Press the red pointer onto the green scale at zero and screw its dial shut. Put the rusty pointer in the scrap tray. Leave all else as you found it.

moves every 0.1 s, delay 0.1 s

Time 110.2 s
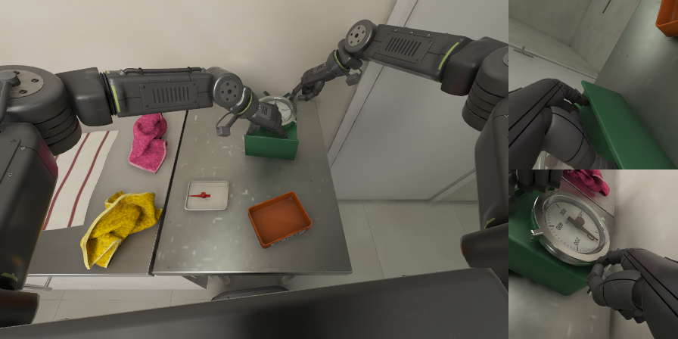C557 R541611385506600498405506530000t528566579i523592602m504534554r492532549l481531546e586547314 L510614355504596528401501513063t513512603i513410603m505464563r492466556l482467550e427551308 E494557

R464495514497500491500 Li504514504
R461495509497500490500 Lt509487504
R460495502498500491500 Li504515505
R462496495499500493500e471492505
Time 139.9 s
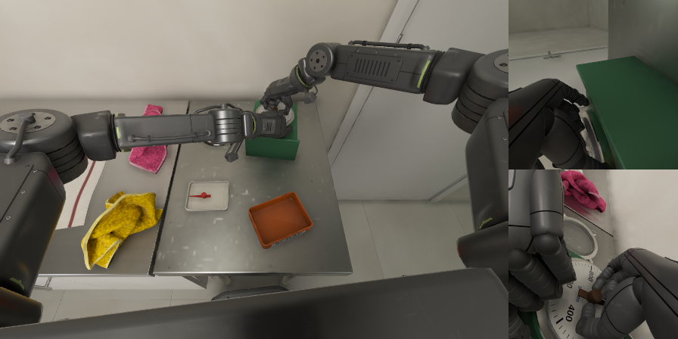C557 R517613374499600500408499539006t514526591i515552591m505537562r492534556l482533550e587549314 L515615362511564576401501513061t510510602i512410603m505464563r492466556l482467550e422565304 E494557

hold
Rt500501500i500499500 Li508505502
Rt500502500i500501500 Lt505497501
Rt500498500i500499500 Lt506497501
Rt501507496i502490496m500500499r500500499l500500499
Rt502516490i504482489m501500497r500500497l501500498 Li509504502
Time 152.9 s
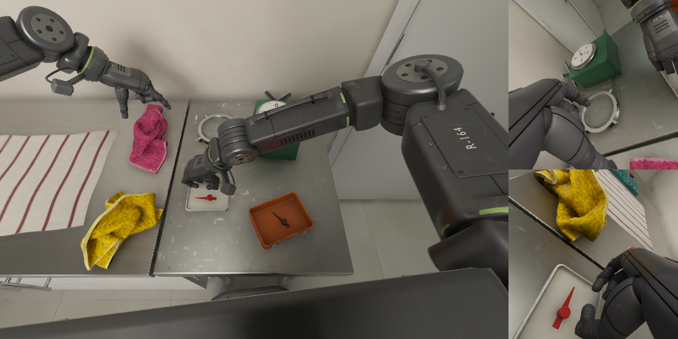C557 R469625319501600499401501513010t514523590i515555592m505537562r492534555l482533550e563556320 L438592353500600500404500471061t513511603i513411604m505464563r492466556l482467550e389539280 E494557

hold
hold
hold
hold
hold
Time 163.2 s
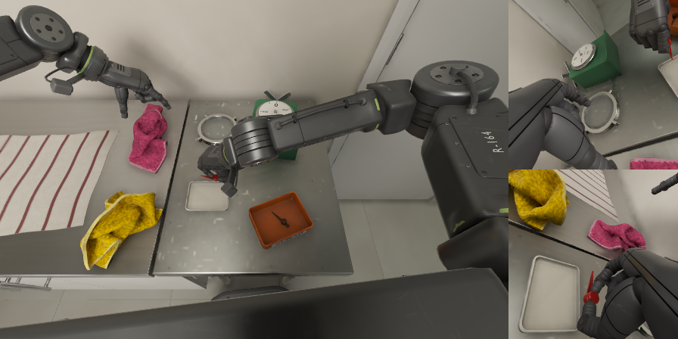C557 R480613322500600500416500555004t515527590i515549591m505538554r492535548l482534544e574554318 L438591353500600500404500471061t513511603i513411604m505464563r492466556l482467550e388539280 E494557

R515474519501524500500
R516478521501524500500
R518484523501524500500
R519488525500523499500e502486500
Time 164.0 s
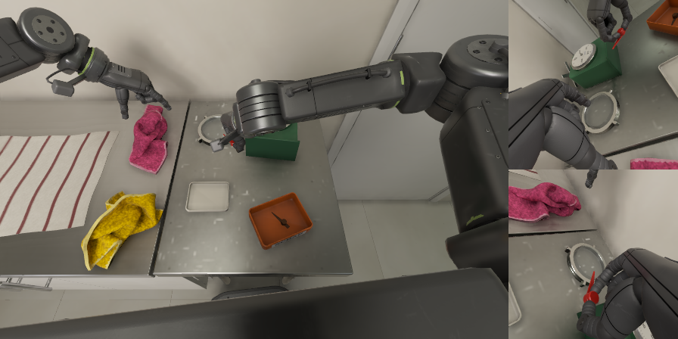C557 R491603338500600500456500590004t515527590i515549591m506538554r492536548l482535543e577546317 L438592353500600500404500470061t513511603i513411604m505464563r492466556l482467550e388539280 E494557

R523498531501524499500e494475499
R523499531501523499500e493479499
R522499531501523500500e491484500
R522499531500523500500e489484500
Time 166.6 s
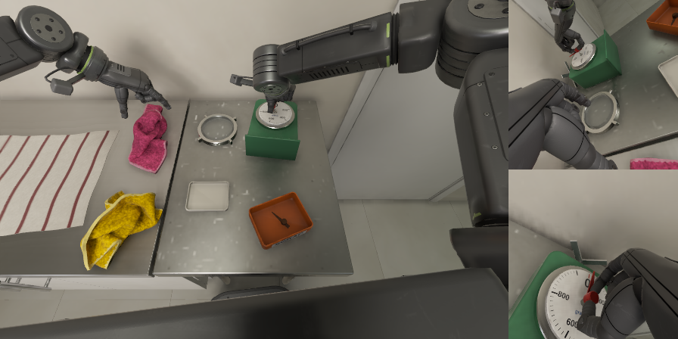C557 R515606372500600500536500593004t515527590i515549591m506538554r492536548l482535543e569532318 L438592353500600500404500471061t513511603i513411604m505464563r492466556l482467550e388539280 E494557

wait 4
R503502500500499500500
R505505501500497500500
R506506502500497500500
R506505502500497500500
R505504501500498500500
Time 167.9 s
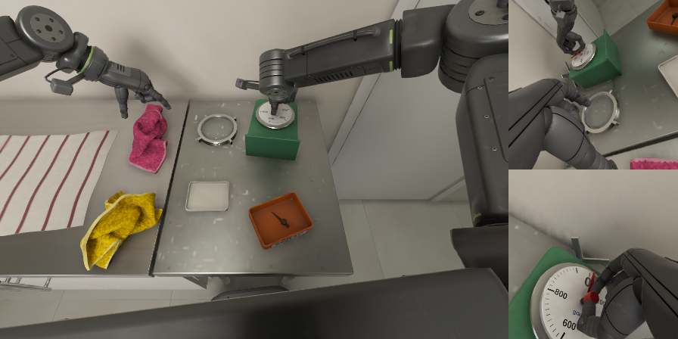C557 R517609373500600500533500595004t515527590i515549591m506538554r492536548l482535543e571533317 L438592353500600500404500471061t513511603i513411604m505464563r492466556l482467550e388539280 E494557

R502501500
R502502499
R501502499
hold
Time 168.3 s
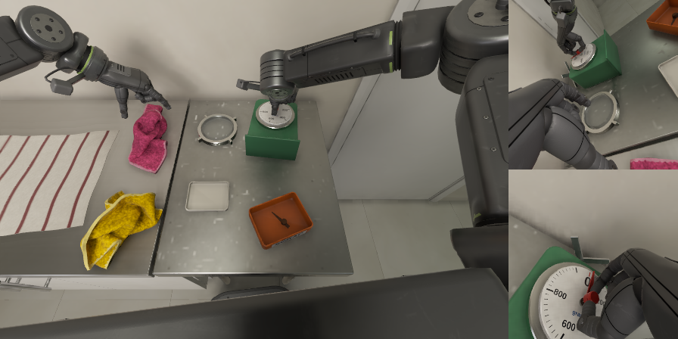C557 R518610373500600500533500595004t515527590i515549591m506538554r492536548l482535543e571534317 L438592353500600500404500471061t513511603i513411604m505464563r492466556l482467550e388539280 E494557

R500502499
hold
hold
R501500499
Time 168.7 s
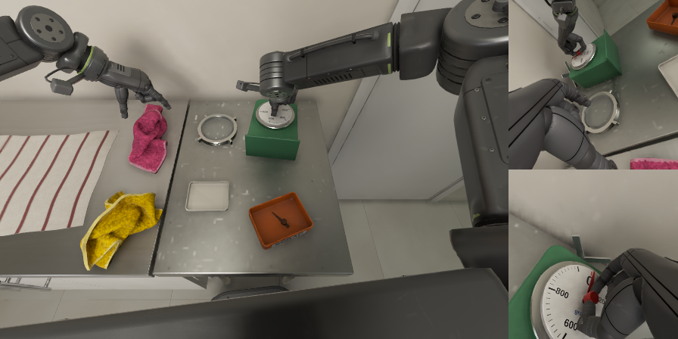C557 R517610373500600500533500595004t515527590i515549591m505538554r492536548l482535543e571534318 L438592353500600500404500471061t513511603i513411604m505464563r492466556l482467550e388539280 E494557

hold
hold
hold
hold
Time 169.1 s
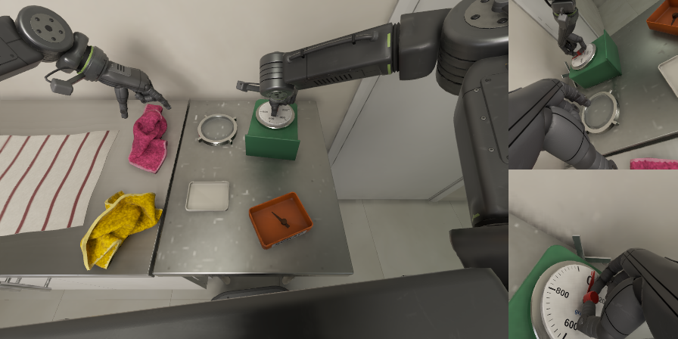C557 R517611373500600500533500595004t515527590i515549591m505538554r492536548l482535543e571534318 L438592353500600500404500471061t513511603i513411604m505464563r492466556l482467550e388539280 E494557

hold
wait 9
Rt502510496i502490495m500499501r499500501l500500501
Rt503518490i504483489
Rt503524485i505479484
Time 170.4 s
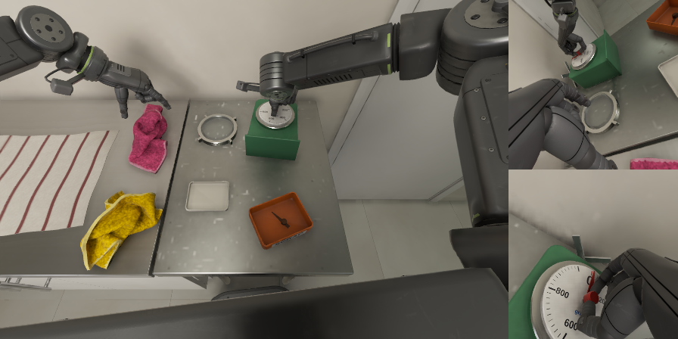C557 R517611373500600500533500595003t515527590i515549591m506537554r492536548l482535544e571534318 L438592353500600500404500471061t513511603i513411604m505464563r492466556l482467550e388539280 E494557

Rm500501499r500500499l500500499
Rt504525484i505478483
Rr500501498
Rm500500499
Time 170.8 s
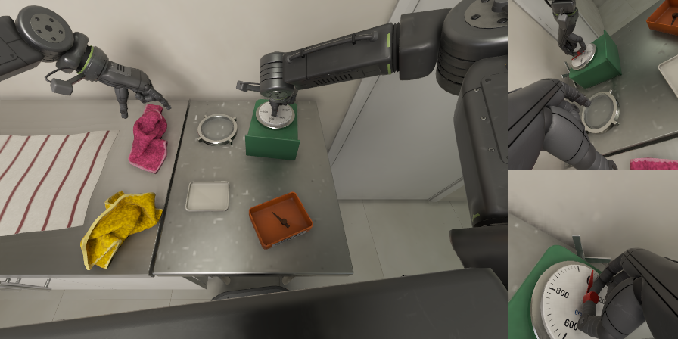C557 R517611373500600500533500595003t515528591i515549592m506538554r491535548l481535543e571534318 L438592353500600500404500471061t513511603i513411604m505464563r492466556l482467550e388539280 E494557

hold
hold
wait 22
R501499499500504500500
R501500498500508500500
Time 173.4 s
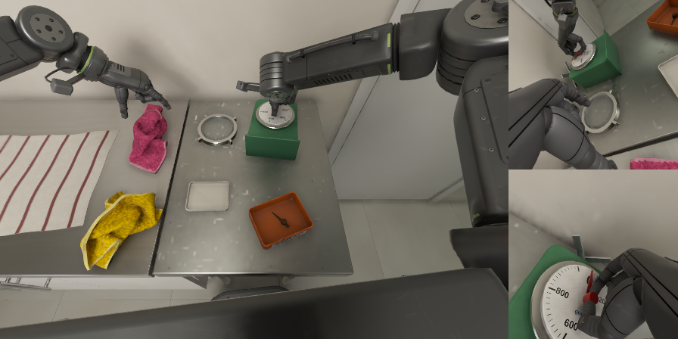C557 R517611373500600500533500594003t515528591i516548592m506538553r491536547l481535543e571535318 L438592353500600500404500471061t513511603i513411604m505464563r492466556l482467550e388539280 E494557

R501502498500508500500
R501505499
R501507499
R501509499
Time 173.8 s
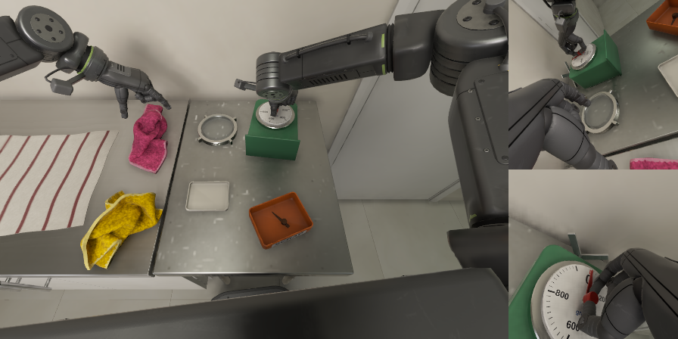C557 R517611373500600500540500592003t514528591i516549592m506538553r491536547l481535543e570535318 L438592353500600500404500471061t513511603i513411604m505464563r492466556l482467550e389539280 E494557

R501511499
R501512499e495505502
R501513499
R501512499
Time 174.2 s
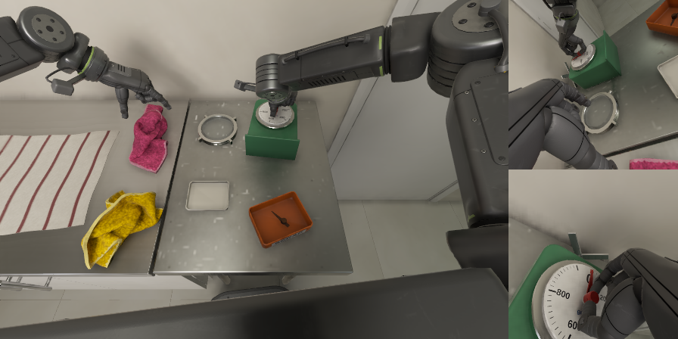C556 R517612374500600501540499592003t514528590i516549591m506538553r491536547l481535543e569536320 L438592354500600500404500471061t513511603i513411604m505464563r492466556l482467550e388539282 E494557

R501508499
R501503499
R501500499
R501498499
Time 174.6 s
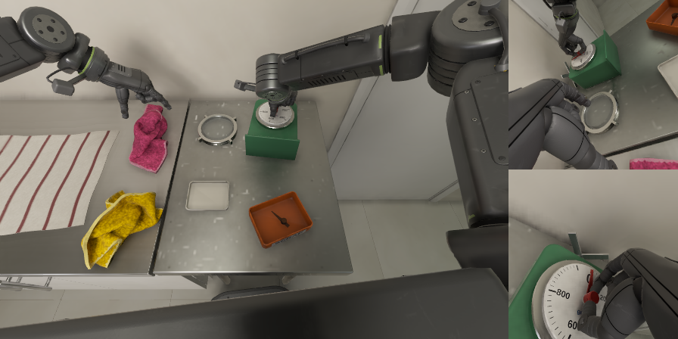C557 R517611374500600500540500592003t514527590i516549591m506538553r491536547l481535543e569535319 L438592354500600500404500471061t513511603i513411604m505464563r492466556l482467550e389539281 E494557

R501498499
R501498499
Rt504525482
hold
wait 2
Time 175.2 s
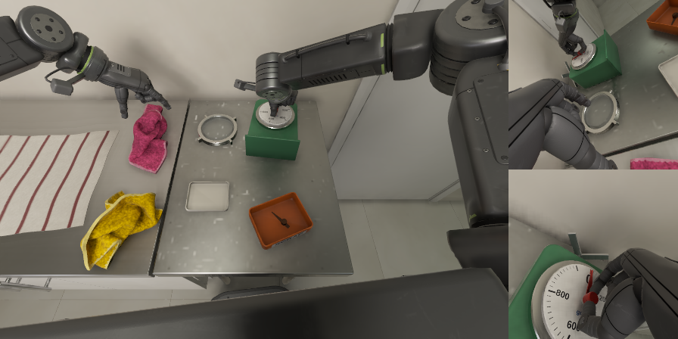C557 R517611373501600500540500592003t514528591i516548592m506538553r491536547l481535543e569535318 L438592353500600500404500471061t513511603i513411604m505464563r492466556l482467550e388539280 E494557

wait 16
Rt502514492i503487492
Rt501500500i500499500
Rt500499500i500501500
Rt500498500i500502500
Rt500498499i500502499
Rt500498499i500503499
Rt500495500i499506500m500499503r500498502l500500501
Rt500498500m500499506r500498503l501498503
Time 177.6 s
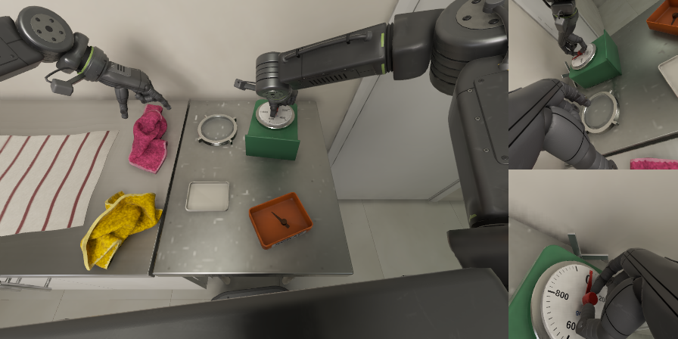C557 R517611373500600500540500592008t514524591i515552591m506538553r491536547l481535543e569535318 L438592353500600500404500471061t513511603i513411604m505464563r492466556l482467550e388539280 E494557

Rm500498506r500498506l501498504
Ri500501500m500500505l500499502
R501493499t500501500m500500504l500500501
R500481499r500500502l500500501
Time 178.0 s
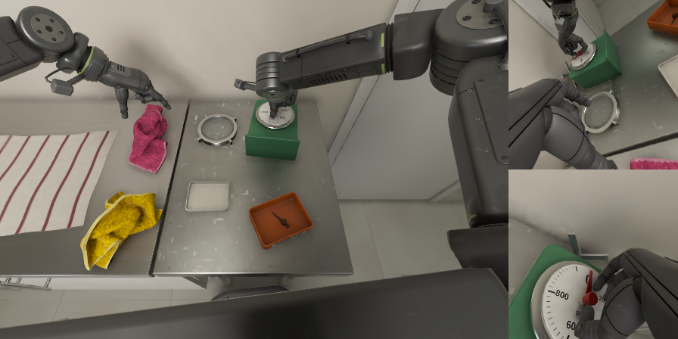C557 R517610373500600500540500592011t514522591i514556592m506536560r491534553l482533547e569535318 L438592353500600500404500471061t513511603i513411604m505464563r492466556l482467550e388539280 E494557

R498473499500498500500r500500502
R492472499500494500500l501500501e499486497
R486478499500489500500r500500502l501500501e496488498
R480487500500483500500r500500501l500500501
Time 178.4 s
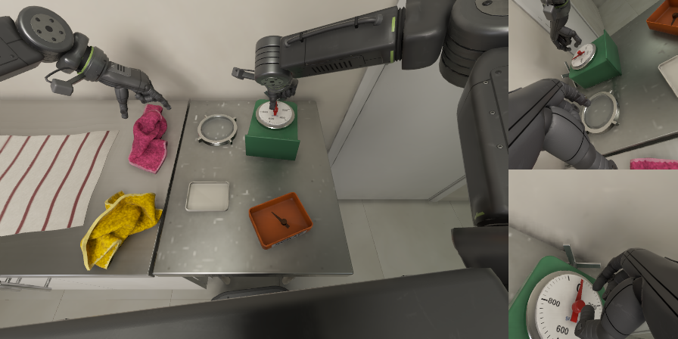C557 R516603373500600500536500593011t514523591i514556592m506536562r491534555l482533548e570531317 L438592353500600500404500471061t513511603i513411604m505464563r492466556l482467550e388539280 E494557

R475493500500479500500l500500501
R473498501500477501500l500500502
R473499500501477501500
R472499500501477501500
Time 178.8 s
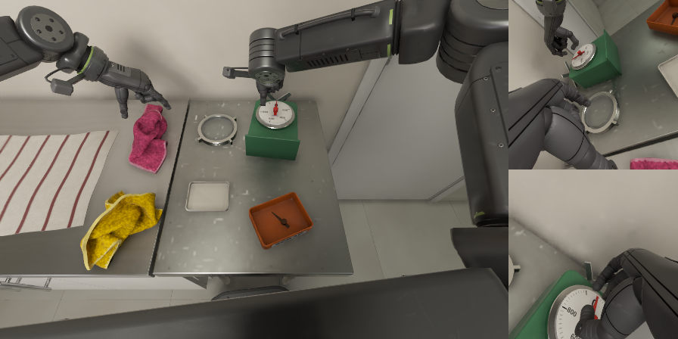C557 R507600374501600500512500599011t514523591i514556592m506536562r491534555l482533550e568530317 L438592353500600500404500471061t513511603i513411604m505464563r492466556l482467550e388539280 E494557

R472499500501476500500e489503503
R472499500500476500500
R472499501500476501500
R472500500500476501500
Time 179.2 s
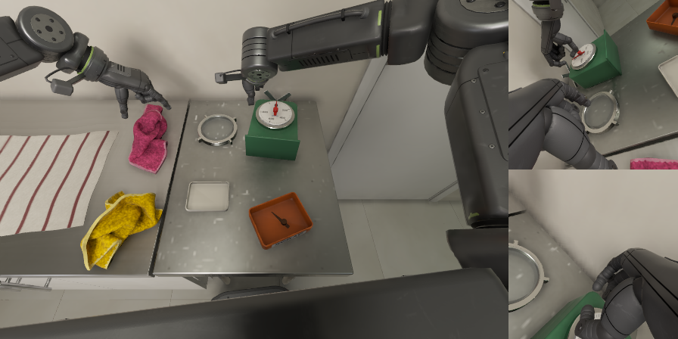C557 R497600374501600500484500599011t514523591i514556592m506536562r491534555l482533550e565531318 L438592353500600500404500471061t513511603i513411604m505464563r492466556l482467550e388539280 E494557

R472500501501477501500
R473499501501477501500
R473501500500477501500
R475502500500476501500
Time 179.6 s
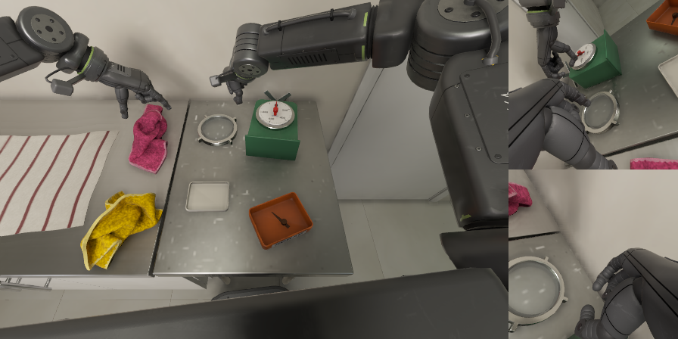C557 R486601375500600500454500589011t514523591i514556592m506536562r491534555l482533550e561534319 L438592353500600500404500471061t513511603i513411604m505464563r492466556l482467550e388539280 E494557

R476509500500476500500
R475516500501476501500e481521504
R477528500501478501500
R480540500501480501500
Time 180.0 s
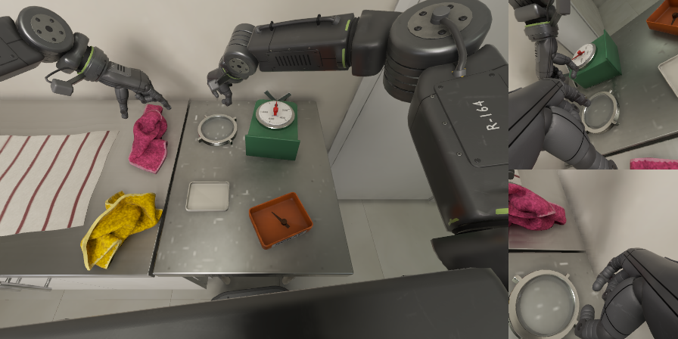C557 R478604375500600500433500574011t514523591i514556592m506536562r491534555l482533550e557539320 L438592353500600500404500470061t513511603i513411604m505464563r492466556l482467550e388539280 E494557

R486542500500484500500
R491537499500488500500
R495524498501492500500
R499513498
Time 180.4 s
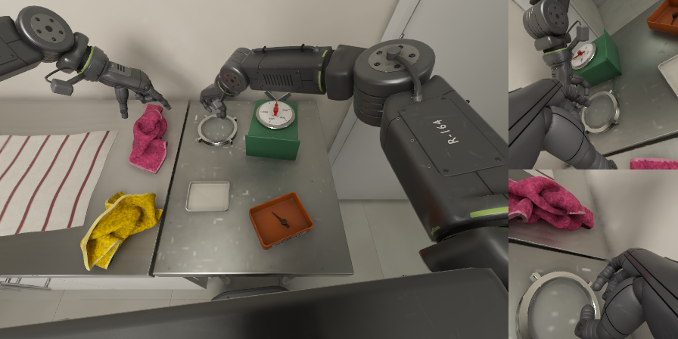C557 R472618376500600500420500560011t514523591i514556592m506536562r491534555l482533550e551551321 L438592353500600500404500471061t513511603i513411604m505464563r492466556l482467550e389539280 E494557

hold
hold
hold
hold
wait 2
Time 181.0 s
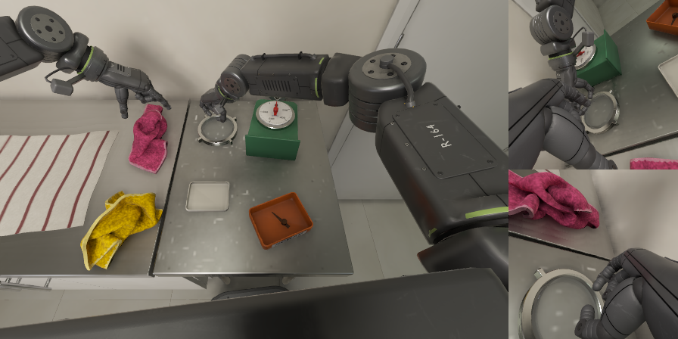C557 R472620376500600501419499558011t514523591i514556592m506536562r491534555l482533550e550554321 L438592353500600500404500471061t513511603i513411604m505464563r492466556l482467550e389539280 E494557

hold
Rt500497503i499505502m499501503
Rt500482511i499522507m499507517r500501510l500500502
Rt500464510i501540504m498534534r498518534l500504522
Rt499454497i503544497m498563528r496552540l496530538
Rt498463489i505532491m498565511r496575520l491564523
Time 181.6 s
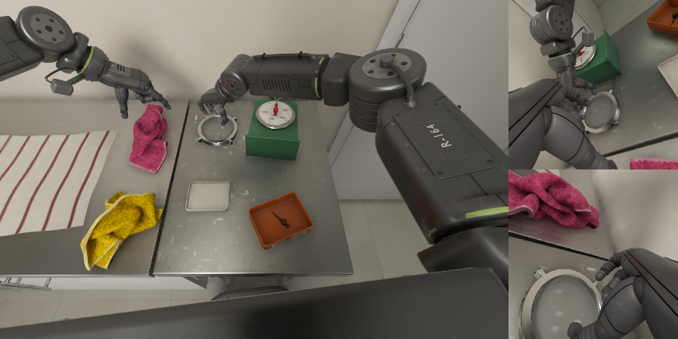C557 R472620376500600501419499558078t514490602i514594598m502566596r490549589l482537573e550554321 L438592353500600500404500471061t513511603i513411604m505464563r492466556l482467550e389539280 E494557

Ri503516492m502543496r500560500l492565500
Rm501519493r502530490l497543484
Rt500497496r502510494l501514489
Rt500499498l501506494
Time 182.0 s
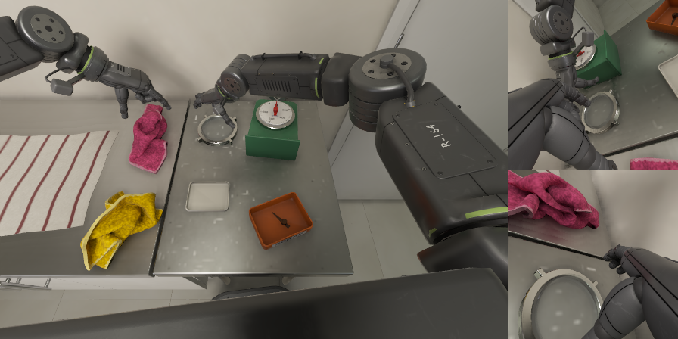C557 R472620376500600501419499558081t512470591i517610590m503609592r489608590l473601575e550554321 L438592353500600500404500471061t513511603i513411604m505464563r492466556l482467550e389539280 E494557

Rl501504495
hold
hold
hold
hold
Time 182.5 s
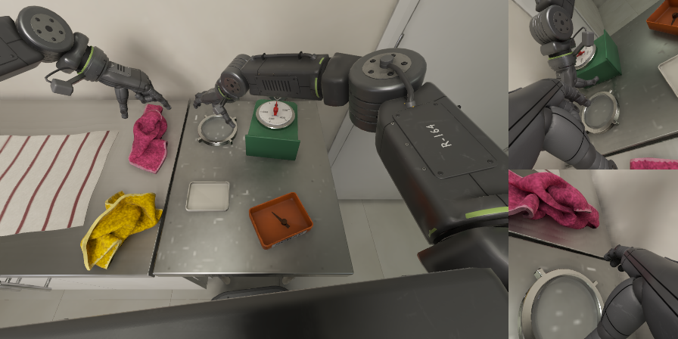C557 R472620376500600501419499558081t513469589i517610590m503611591r490611588l474606569e550554321 L438592353500600500404500471061t513511603i513411604m505464563r492466556l482467550e389539280 E494557

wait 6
R500508499500500501500t500503503i500497503m500496503r500496503l501497504
R499516499500499501500t500508507i500491507m500491507r500490507l502493508
R499521499t500511509i500488509m500488509r500488509l502491510
R500520499t500509507i500497502m500498500r500495504l501496504
R500518499t500496497i500499501m500499501
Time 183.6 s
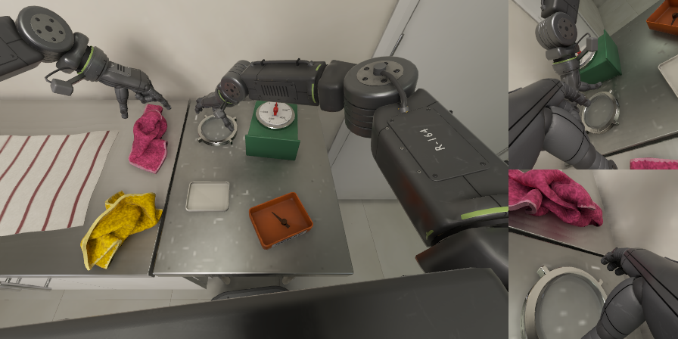C557 R471624376499600501418499558081t512476595i517602596m503603597r490603594l476600576e549557320 L438592353500600500404500471061t513511603i513411604m505464563r492466556l482467550e389539280 E494557

R501514499t500499499i500497502m500497502r500498501l500498502
R501509498m500496503r500497502
Rm500496502
Rt500505503m500499500
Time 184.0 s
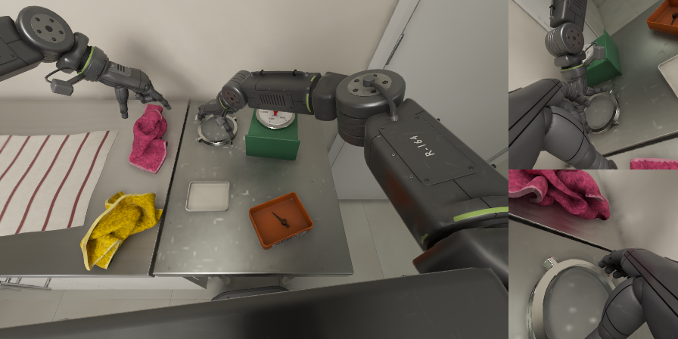C557 R471630376499600501418499558081t513477596i517599599m503599599r490600596l476596580e547561320 L438592353500600500404500471061t513511603i513411604m505464563r492466556l482467550e389539280 E494557

Rt501515506i500491504m500495502
Rt501529508i500484505m500491503
Rt502529506i500483504m500491502r500494504l500494504
Rt501496498i500504498m500503499r499500500l501500500
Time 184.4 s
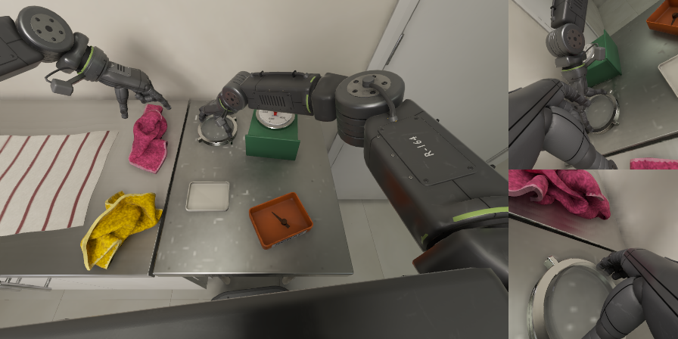C557 R471630376499600501418499558081t513484600i518595601m503596601r490599597l476596580e547562320 L438592353500600500404500471061t513511603i513411604m505464563r492466556l482467550e388539280 E494557

Rt501494498r500501499l500501499
Rt500494497i500505498m500503499
Rt500496498i500502499
Rt499500500i500499500
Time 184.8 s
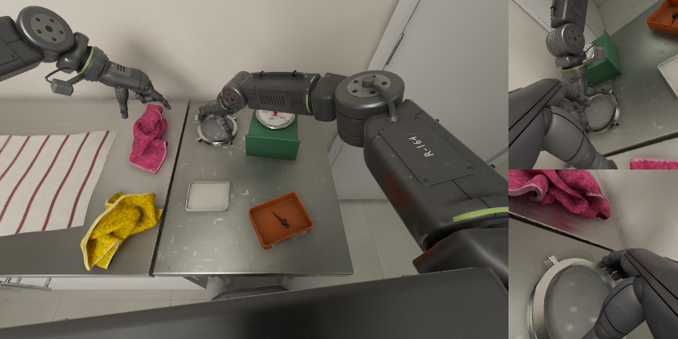C557 R471630376499600501418499558081t514480598i518599599m503599600r490598597l476595580e547562320 L438592353500600500404500471061t513511603i513411604m505464563r492466556l482467550e389539280 E494557

Rt500501501m500499501
hold
Rt500501500
hold
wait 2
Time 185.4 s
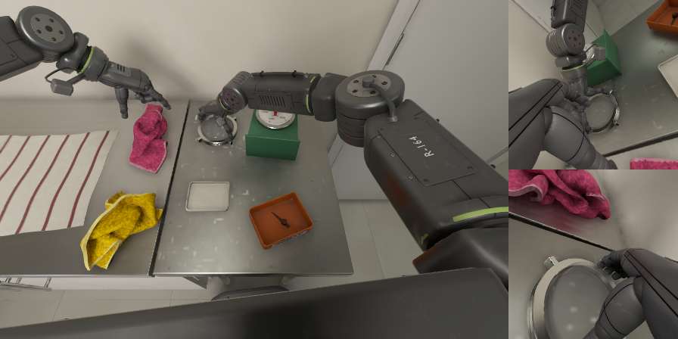C557 R471630376499600501418499558081t513481598i518597599m503598601r490599597l476595580e547562320 L438592353500600500404500471061t513511603i513411604m505464563r492466556l482467550e389539280 E494557

Rt500504503i500497503m500495503r500496503l500496503
Ri500497502
Ri500495503r500496503
Rt500505501m500497500r500494503l500496503
Rt500520505i500488504m500493501
